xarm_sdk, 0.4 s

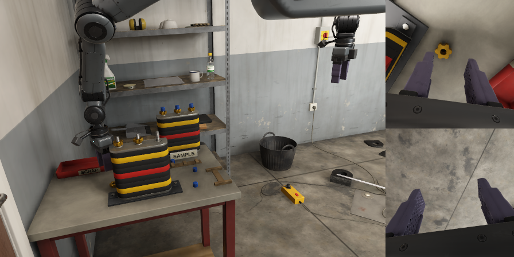R 360 -300 348, 0 0 -100, 65 -76 0, 76. L 255 650 99, 0 0 -100, 81 59 0, 45. Base. Camera -668 359 573, 93 -5 -36, -7 -100 -5
right.set_servo_cartesian([359.8, -300.1, 348.3, 179.9, -0.2, 40.8])
right.set_gripper_position(686)
left.set_servo_cartesian([254.6, 650.1, 99.5, -179.9, 0.1, 126.2])
left.set_gripper_position(404)
base.move(0.0, 0.0, 0.0)

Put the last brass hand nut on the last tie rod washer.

right.set_servo_cartesian([359.8, -300.0, 348.2, 180.0, -0.2, 40.8])
left.set_servo_cartesian([254.5, 649.3, 74.7, -179.9, 0.1, 130.2])
